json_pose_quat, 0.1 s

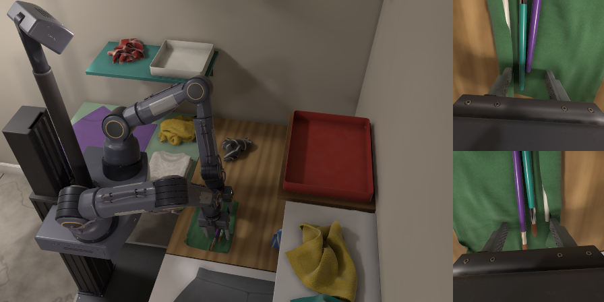R 463 -2 769, 11 -1 -99, 99 -5 11, 72. L 463 127 770, 18 -1 -98, -98 6 -18, 57. Base. Camera 681 -927 2154, -13 70 -70, 99 16 -2
{"right": {"position": [0.463, -0.002, 0.769], "rotation": [0.042, 0.725, 0.686, 0.038], "gripper": 0.072}, "left": {"position": [0.463, 0.127, 0.770], "rotation": [0.062, -0.681, 0.726, -0.065], "gripper": 0.057}, "base": [0.000, 0.000, 0.000]}

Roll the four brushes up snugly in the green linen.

{"right": {"position": [0.465, -0.003, 0.767], "rotation": [0.039, 0.725, 0.687, 0.032], "gripper": 0.075}, "left": {"position": [0.465, 0.127, 0.768], "rotation": [0.060, -0.681, 0.727, -0.061], "gripper": 0.063}}
